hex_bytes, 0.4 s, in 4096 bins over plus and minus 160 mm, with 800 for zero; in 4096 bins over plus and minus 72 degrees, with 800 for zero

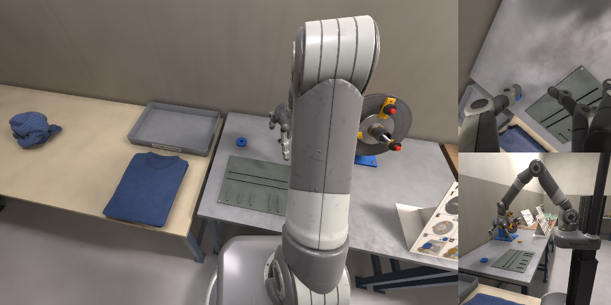R 212 694 614, -12 97 19, 42 23 -88, 51, tips 0 -38 176, 30 125 157, 0 36 178, -30 123 159. Base. Head 0 54. Camera 1694, 0 81 59, 100 0 0

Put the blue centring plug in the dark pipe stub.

55B539A706D971366EA9E800800800800800800800800800800800800800800800800800
